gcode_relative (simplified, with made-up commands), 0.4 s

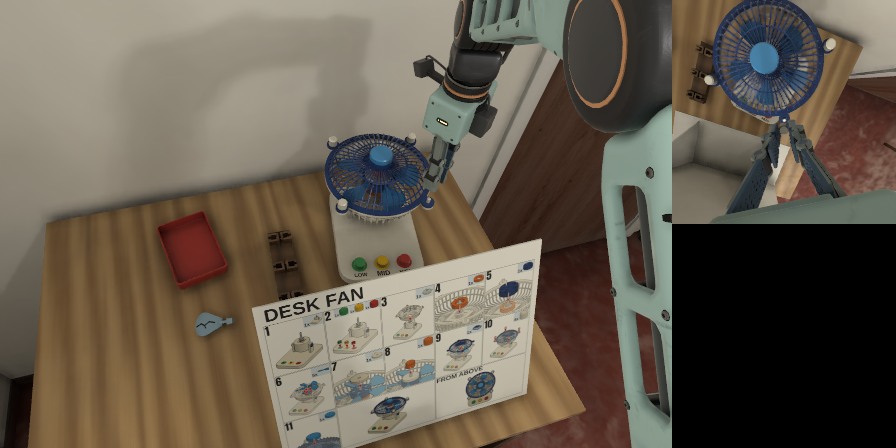R 596 -64 221, 0 0 -100, 63 -78 0, 16. Base. Camera 124 242 807, 56 -16 -81, -21 -98 4

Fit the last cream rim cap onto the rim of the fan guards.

G91 G1 X-0.3 Y0.0 Z-36.2 A0.0 B0.0 C0.0 S0.1
